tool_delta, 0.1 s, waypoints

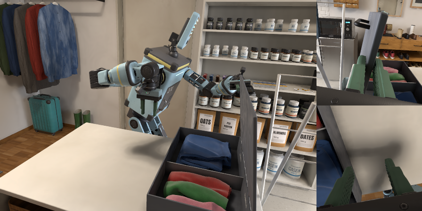R -33 384 935, -1 100 0, -95 -1 31, 50. L 450 284 1065, -31 -1 -95, -94 17 30, 13. Base. Camera 1467, 1 35 94, 100 -4 0

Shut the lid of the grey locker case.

R501500499 L496540501499500516499 B500500500
